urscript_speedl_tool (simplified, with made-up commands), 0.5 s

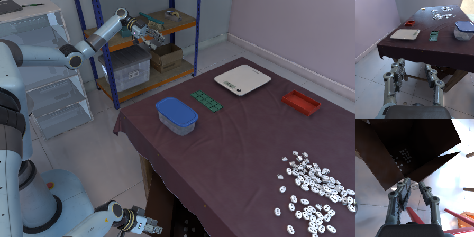R -75 898 412, 56 80 19, 74 -38 -56, 21. L -90 544 1143, 78 38 -49, -58 15 -80, 50. Camera 1390, 0 67 74, 100 0 0

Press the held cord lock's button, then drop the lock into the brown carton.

right: speedl(in_tool([0.042, 0.052, 0.061, -0.24, 0.19, 0.22]), a=5)
right: rq_move(218)
left: speedl(in_tool([0.000, 0.000, 0.000, 0.00, 0.00, 0.00]), a=5)
left: rq_move(133)
